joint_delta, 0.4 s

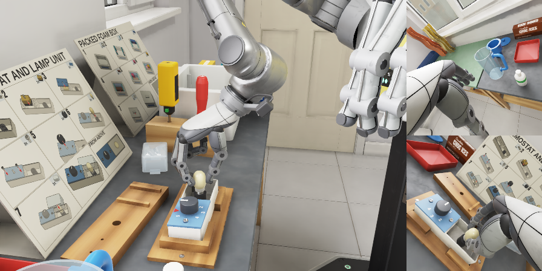R joints 110 43 -115 114 -112 72 -49, 552 -134 71, 0 0 -100, 84 -54 0, 16, tips 16 35 133, 26 68 135, 6 67 134, -11 45 63. L joints 63 54 -18 120 63 -115 55, 618 269 340, 0 0 -100, -100 0 0, 104, tips 9 10 133, 25 -112 135, 6 -113 135, -11 -113 131. Torso joints 581. Base. Camera 947 449 443, -52 -76 -38, -82 57 0

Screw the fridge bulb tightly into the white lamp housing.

R450422526298773680785485t501521492i498488496m500491496r500501498 L499500500501500500500500 T501 B500500500
